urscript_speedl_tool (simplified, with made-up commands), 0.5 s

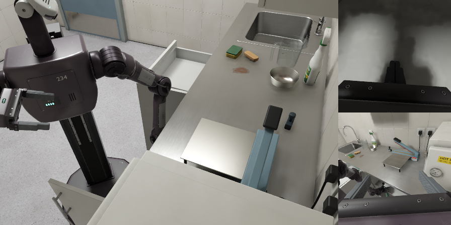R -369 516 564, 92 34 19, 18 5 -98, 110. L 75 1245 814, 70 64 -33, -42 0 -91, 0. Camera 1788, -3 69 72, 100 4 0

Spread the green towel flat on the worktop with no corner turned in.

right: speedl(in_tool([0.000, 0.000, 0.000, 0.00, 0.00, 0.00]), a=5)
right: rq_move(0)
left: speedl(in_tool([0.102, 0.007, 0.128, 0.00, 0.13, 0.00]), a=5)
left: rq_move(255)
